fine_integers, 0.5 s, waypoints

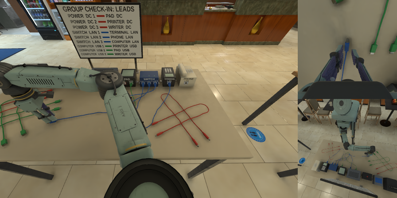R 551 501 844, 1 0 -100, 91 41 1, 25. Base. Head 0 46. Camera 237 0 1295, 70 0 -72, 0 -100 0
55114,50148,84372,17043,26321,67,2460,0,0,0,-13,8010

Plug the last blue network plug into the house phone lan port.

55657,50375,84579,18390,26990,-3038,1761,-56,28,-1,6,8008
